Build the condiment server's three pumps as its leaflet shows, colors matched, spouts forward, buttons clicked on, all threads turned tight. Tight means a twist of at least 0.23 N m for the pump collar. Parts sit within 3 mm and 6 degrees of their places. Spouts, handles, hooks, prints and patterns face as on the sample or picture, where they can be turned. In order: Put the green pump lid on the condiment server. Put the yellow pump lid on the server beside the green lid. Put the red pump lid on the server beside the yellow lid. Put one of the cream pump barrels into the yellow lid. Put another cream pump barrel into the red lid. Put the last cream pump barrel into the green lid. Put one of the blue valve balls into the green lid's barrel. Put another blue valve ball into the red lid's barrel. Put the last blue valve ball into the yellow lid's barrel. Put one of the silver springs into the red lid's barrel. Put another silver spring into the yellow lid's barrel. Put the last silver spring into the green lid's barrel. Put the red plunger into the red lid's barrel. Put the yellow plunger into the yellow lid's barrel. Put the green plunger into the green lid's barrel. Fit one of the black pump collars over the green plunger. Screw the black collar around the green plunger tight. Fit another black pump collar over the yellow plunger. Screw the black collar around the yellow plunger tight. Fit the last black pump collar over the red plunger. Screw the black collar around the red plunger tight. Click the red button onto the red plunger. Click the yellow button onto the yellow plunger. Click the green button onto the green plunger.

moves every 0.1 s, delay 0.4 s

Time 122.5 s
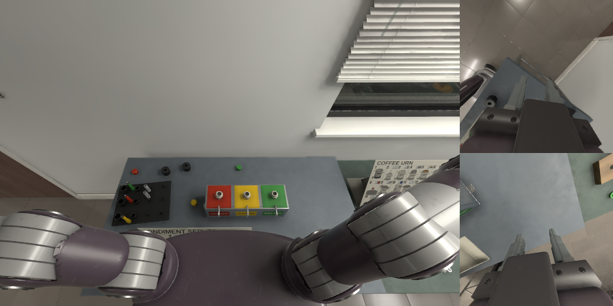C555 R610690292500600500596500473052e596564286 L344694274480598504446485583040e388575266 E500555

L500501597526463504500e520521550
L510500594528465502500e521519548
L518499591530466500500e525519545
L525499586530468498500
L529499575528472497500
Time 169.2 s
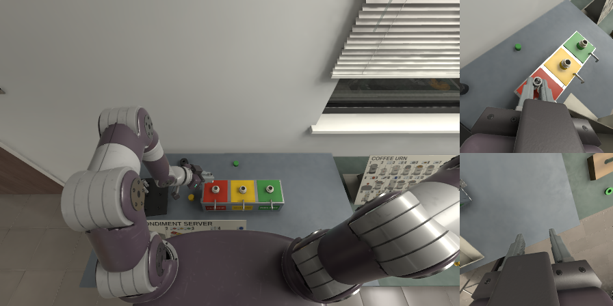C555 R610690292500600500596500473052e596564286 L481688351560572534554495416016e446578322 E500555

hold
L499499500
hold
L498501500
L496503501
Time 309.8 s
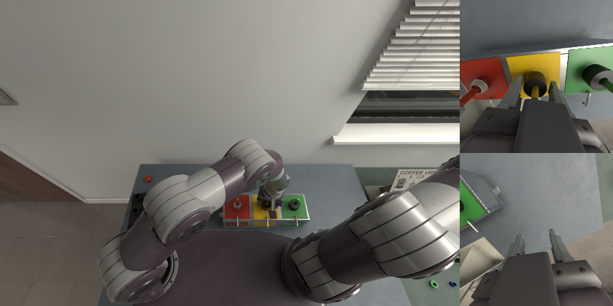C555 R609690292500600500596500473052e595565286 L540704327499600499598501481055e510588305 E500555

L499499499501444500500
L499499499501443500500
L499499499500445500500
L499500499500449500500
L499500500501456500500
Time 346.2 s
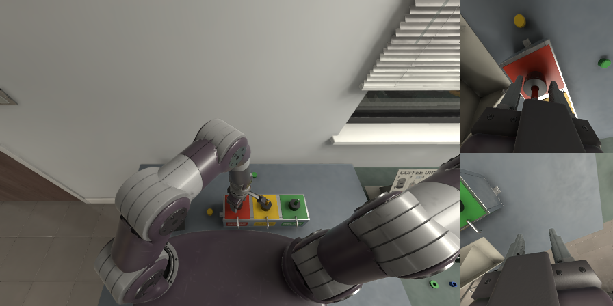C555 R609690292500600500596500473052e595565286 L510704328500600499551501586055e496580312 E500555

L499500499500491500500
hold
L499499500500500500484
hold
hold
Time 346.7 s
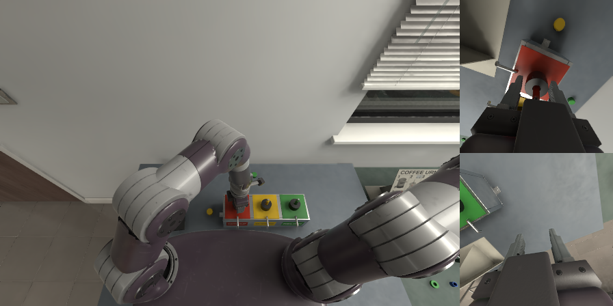C555 R609690292500600500596500473052e596564286 L510703328500600499476501597055e495580311 E500555

hold
hold
L499499499501501500496
hold
L499499499500500500500
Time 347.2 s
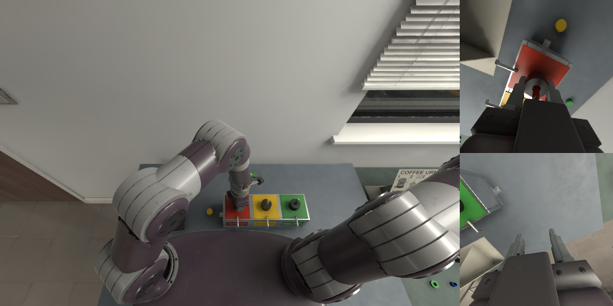C555 R609690292500600500596500473052e596564286 L510703328500600499474501597043e495580312 E500555

hold
hold
L499499499500518500500
L499499499500536500500
L499499500500546499500
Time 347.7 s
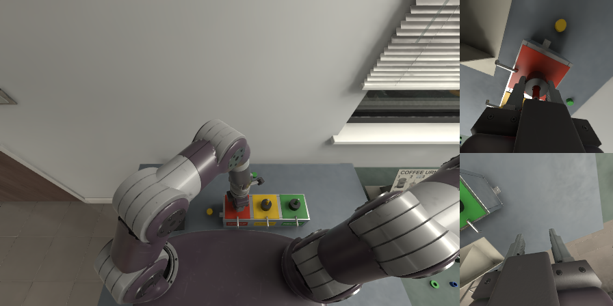C555 R609690292500600500596500473052e596564286 L510703328500600499475501597042e495580311 E500555

L500499500500550499500
L500499499500552499500
L500499500500553499500
L500499500500553499500
L500499501500553499500
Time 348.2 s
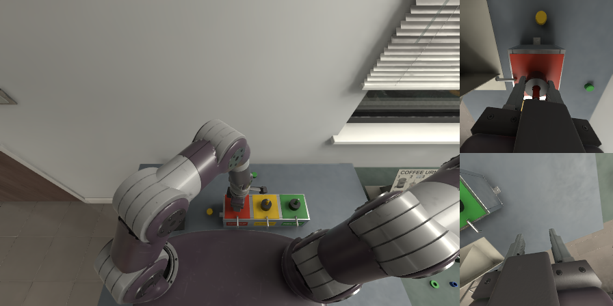C555 R609690292500600500596500473052e596564286 L510703328500600500528501596042e495580312 E500555

L500499501500553499500
L501499501500553499500
L501500501500554499500
L502500502500553499500
L502500502500553499500
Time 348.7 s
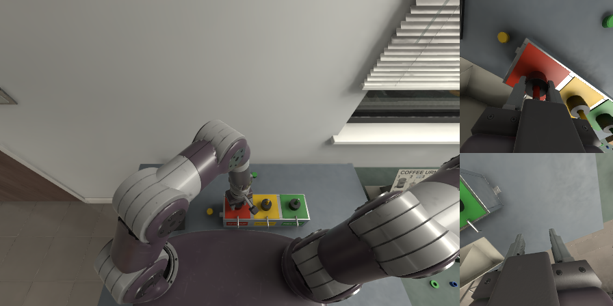C555 R610690292500600500596500473052e596564286 L510703327500600500595500531042e496580312 E500555

L503500501500553499500
L503500501500553499500
L504500501499553499500
L504500500499553499500
L504500500500553499500
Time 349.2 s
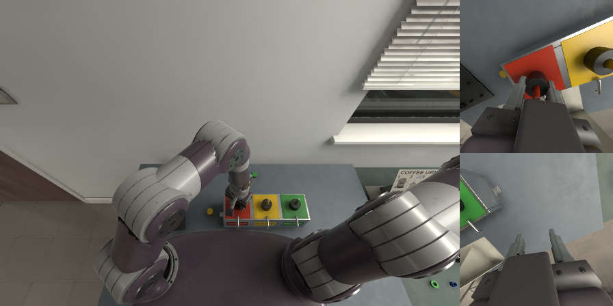C555 R610690292500600500596500473052e597564286 L510703328499600500578501437042e496580312 E500555

L504500499500553498500
L504500499499553498500
L504500498499553499500
L503500498500553499500
L503501498500553499500
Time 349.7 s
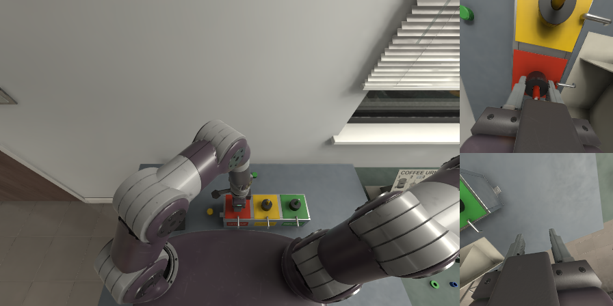C555 R610690292500600500596500473052e597564285 L510703328499600500491500400043e496580311 E500555

L503501498500553498500
L503500498500553498500
L502500499500552499500
L502500499500549499500
L502500499500542499513
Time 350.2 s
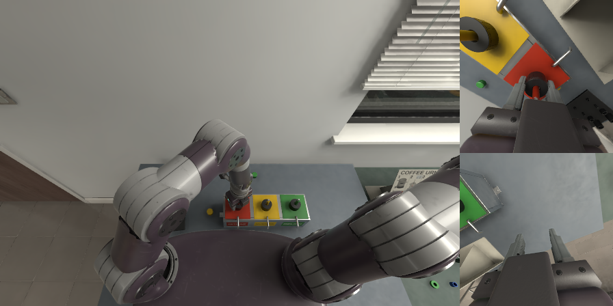C555 R610690292500600500596500473052e596564285 L510704328499600499412499453043e496580311 E500555

L502500499500525499500
L501499499
L499499499500501499500
hold
hold
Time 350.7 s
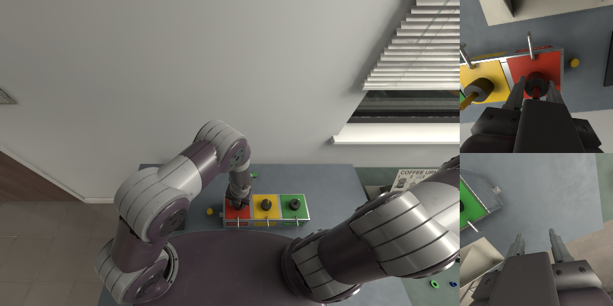C555 R610690292500600500596500473052e596564286 L510704328499600500407499536055e496580312 E500555

hold
hold
L499499499500482500500
L499499499500464500500
L499499499501454500500
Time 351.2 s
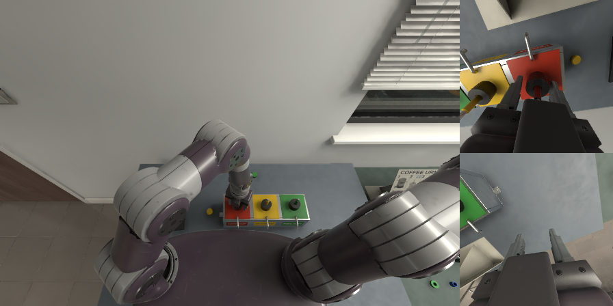C555 R609690292500600500596500473052e596564286 L510704328500600500408500539055e495580312 E500555

L499500499501450501500
L499500499500448501500
L499499499500447500500
L499499500500447500500
L499499500500447500500
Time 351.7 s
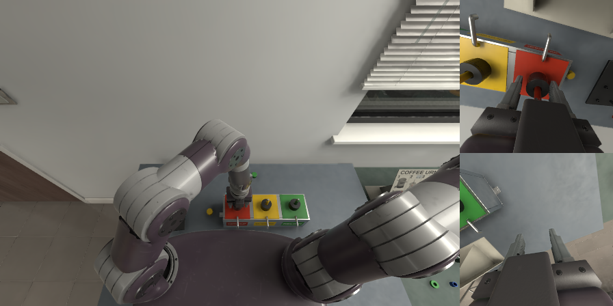C555 R609690292500600500596500473052e596564286 L510704328500600500401500487055e495580312 E500555

L499499499500446500500
L499500499500447501500
L499500499500447501500
L499499499501446500500
L499499499501447500500
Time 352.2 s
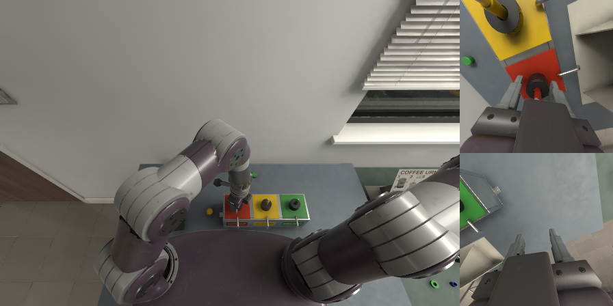C555 R609690292500600500596500473052e596564286 L510704328500600500456500410055e495580312 E500555

L499499499500447500500
L500499499500447500500
L499500499500447500500
L499500499500447500500
L499499500500447500500
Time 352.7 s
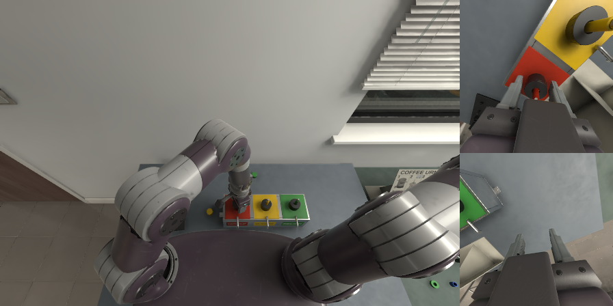C555 R609690292500600500596500473052e596564286 L510704328500600500551500414055e496580312 E500555

L499499499500447501500
L499500499500447501500
L499500499500447500500
L499499499501447500500
L499499499501448500500
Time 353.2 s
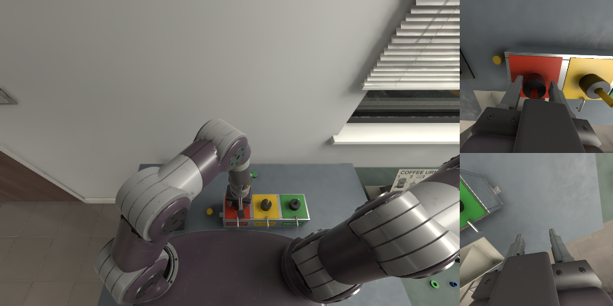C555 R609690292500600500596500473052e596564286 L510704328500600500600500495055e496580312 E500555

L499499499500447500500
L499499500500447500500
L499499500501447500500
L499499499501451500500
L500499499500458500500
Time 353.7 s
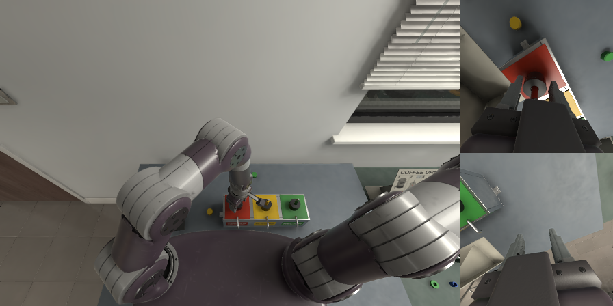C555 R609690292500600500596500473052e596564286 L510704328500600500560500580055e496580312 E500555

L500499499500475500500
L499500500
L499500500500499500500
L499499499500500500483
L499499499
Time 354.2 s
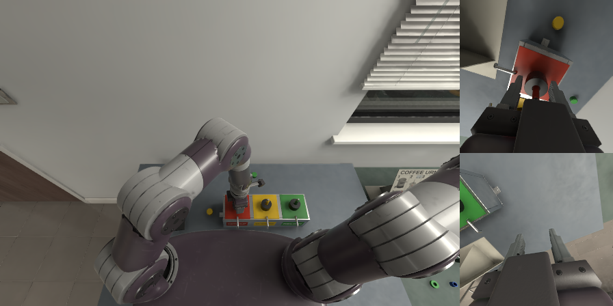C555 R609690292500600500596500473052e596564286 L510704328500600500482500598055e496580313 E500555

hold
hold
hold
hold
L499499499500518500500
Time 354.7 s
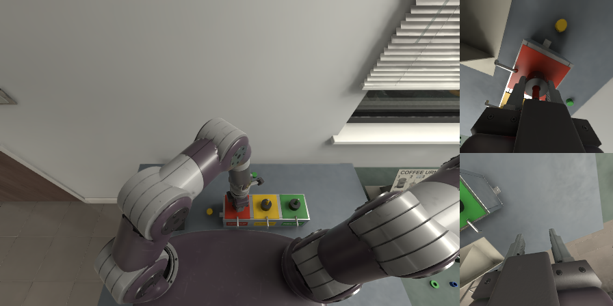C555 R609690292500600500596500473052e596564286 L510704328500600500474500597042e496580313 E500555

L499499499500536500500
L499499500500546500500
L500499500500551499500
L500499500500553499500
L499499500500553499500
L500500500499552499500
L500500501500553499500
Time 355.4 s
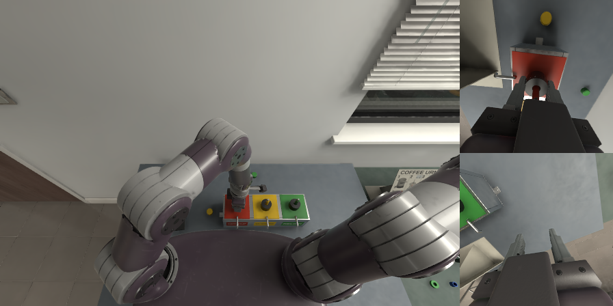C555 R609690292500600500596500473052e596564286 L510704328500600500518500598042e496580312 E500555

L500500501500552499500
L501499502500553500500
L501499502500553499500
L502500502500554499500
L502500502500554499500
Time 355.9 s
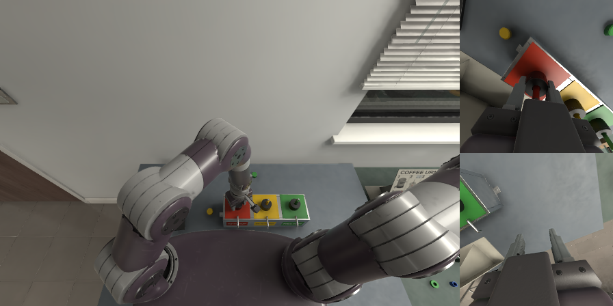C555 R610690292500600500596500473052e596564286 L510704327500600500592500540042e496580313 E500555

L503500502500554499500
L503500501500553499500
L504500501499553499500
L504500500499553499500
L504500500499553498500
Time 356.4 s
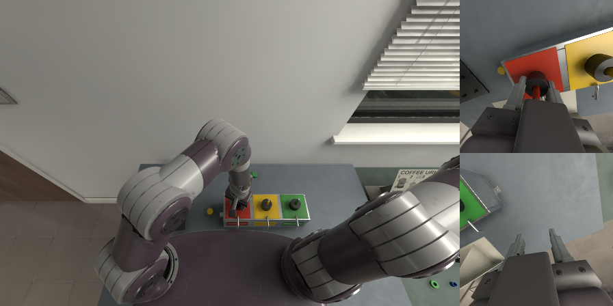C555 R610690292500600500596500473052e597564286 L510704327499600500584501446042e497580313 E500555

L503500499499552498500
L503500499500552499500
L503500499500553499500
L503500499499554499500
L503500498499553499500
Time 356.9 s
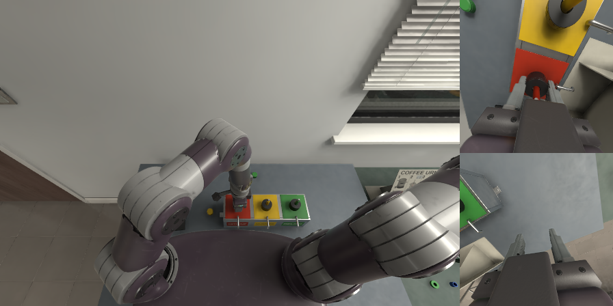C555 R610690292500600500596500473052e596564285 L510704328499600500500500400042e497580312 E500555

L503500498499553499500
L503500498499553499500
L502500498499552499500
L502500498499549498500
L502500498499542499513
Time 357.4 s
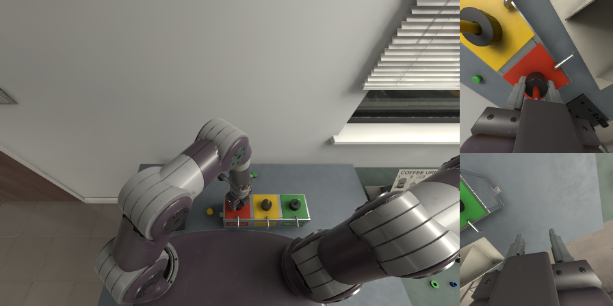C555 R610690292500600500596500473052e596564285 L510704328499600500423499437042e497580313 E500555

L502500498500525499500
hold
L498499498499501499500
Le496501495
L498499499500500500500
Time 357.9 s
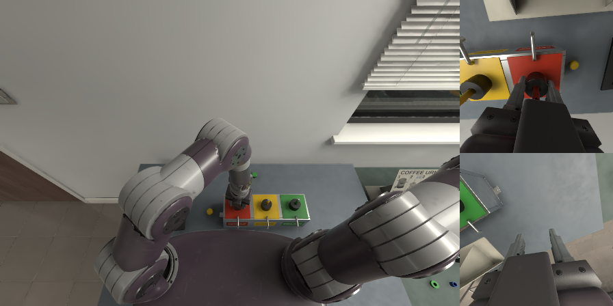C555 R610690292500600500596500473052e596564285 L510704328499600500405499532054e497580313 E500555

hold
L500500499
hold
L499499500500497500500
L499499500500482500500
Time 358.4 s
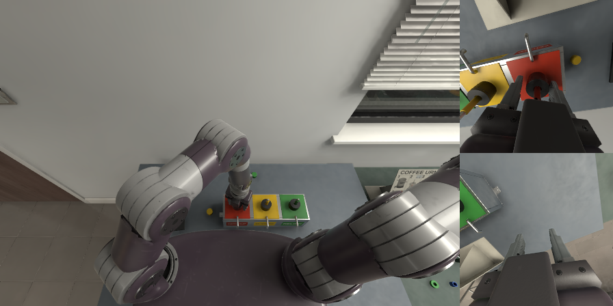C555 R609690292500600500596500473052e596564286 L510704328500600500408500539055e496580312 E500555

L499499499500466500500
L499500499500455500500
L499500499501450500500
L499499499501447501500
L499499499500446501500
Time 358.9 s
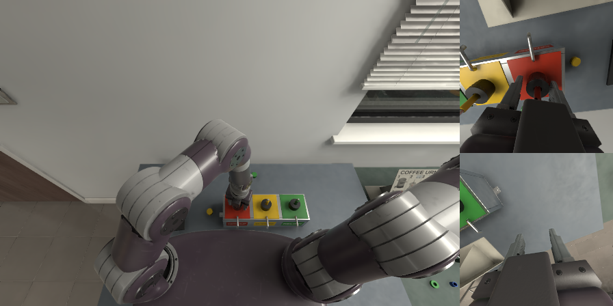C555 R609690292500600500596500473052e596564286 L510704328500600500404500529055e496580312 E500555

L499499500500448500500
L499499499500447500500
L499499499500447500500
L499500499501447501500
L499500499501447501500
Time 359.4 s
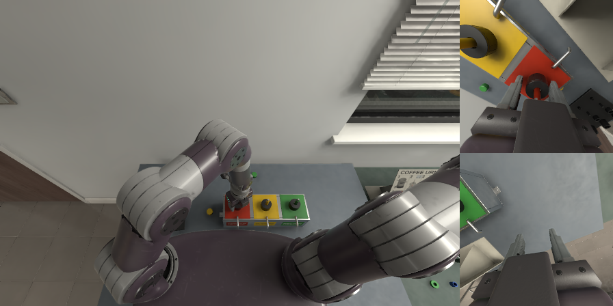C555 R609690292500600500596500473052e596564286 L510704328500600500419499441055e496580312 E500555

L499499499500447500500
L499499499500447500500
L499499499500448500500
L499500499500447500500
L499499500500447500500
